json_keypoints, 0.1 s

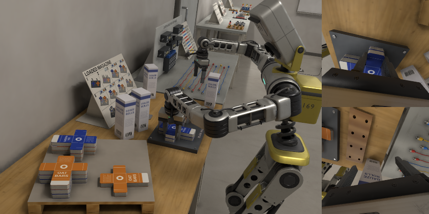R 410 -430 168, 0 0 -100, 40 -92 0, 110. L 486 99 58, -2 -20 -98, 99 -12 0, 45. Base. Camera 358 1423 771, 13 -91 -40, -98 -18 9
{"right": {"points": [409.7, -430.3, 287.9, 383.6, -370.9, 167.9, 435.8, -489.6, 167.9]}, "left": {"points": [488.7, 123.5, 175.7, 517.8, 95.5, 58.2, 453.7, 103.2, 58.2]}, "base": [0.0, 0.0, 0.000]}

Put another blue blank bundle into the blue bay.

{"right": {"points": [409.5, -430.3, 288.1, 383.5, -370.9, 168.1, 435.7, -489.6, 168.1]}, "left": {"points": [488.7, 123.5, 174.7, 523.7, 94.7, 57.2, 447.7, 103.9, 57.2]}, "base": [-0.1, 0.0, 0.000]}
